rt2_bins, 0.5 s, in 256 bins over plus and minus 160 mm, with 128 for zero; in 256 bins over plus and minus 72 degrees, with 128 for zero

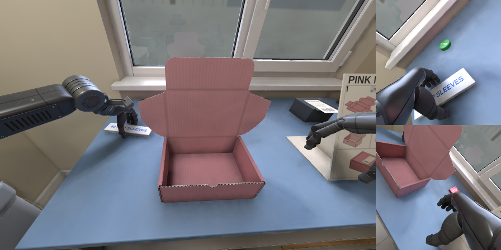R 431 -340 137, 0 1 -100, 92 40 0, 78, tips 14 0 125, 21 93 125, 4 93 126, -13 93 122, -28 95 107. L 703 194 16, 0 0 -100, -98 22 0, 69, tips 15 -4 125, 21 -88 125, 4 -88 125, -13 -89 122, -27 -91 109. Base. Head -4 17. Camera 274 -7 357, 79 -7 -61, -7 -100 2

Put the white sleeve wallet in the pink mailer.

0 128 128 128 128 128 128 48 128 128 128 128 128 128 128 128 128 128 128 128 128 128 128 128 128 128 128 128 128 114 128 123 128 128 134 128 128 134 128 128 134 128 128 135 129 128 128 128 128 128
